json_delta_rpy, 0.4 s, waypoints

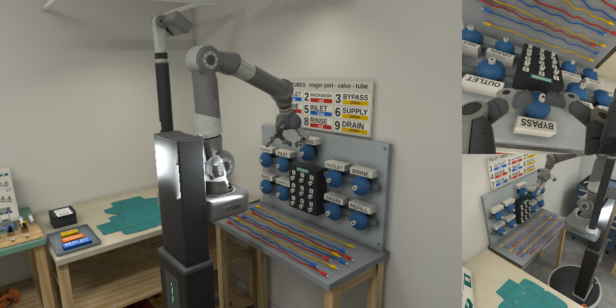R 504 23 450, 37 11 -92, -29 96 0, 17, tips 0 -21 158, 30 123 159, 0 19 160, -30 123 159. Base. Camera -677 -1156 810, 56 80 -23, 81 -58 -4

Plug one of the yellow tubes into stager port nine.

{"arm": {"position": {"x": -0.8, "y": 0.0, "z": 0.3}, "thumb": {"thumb_x": 0.0, "thumb_y": 0.1, "thumb_z": 0.1}, "index": {"index_x": 0.0, "index_y": 2.6, "index_z": -2.5}, "middle": {"middle_x": 0.0, "middle_y": -0.2, "middle_z": 0.2}, "ring": {"ring_x": 0.0, "ring_y": 2.6, "ring_z": -2.5}}, "base": {"forward": -56.6, "left": 0.0, "turn_left": 0.0}}
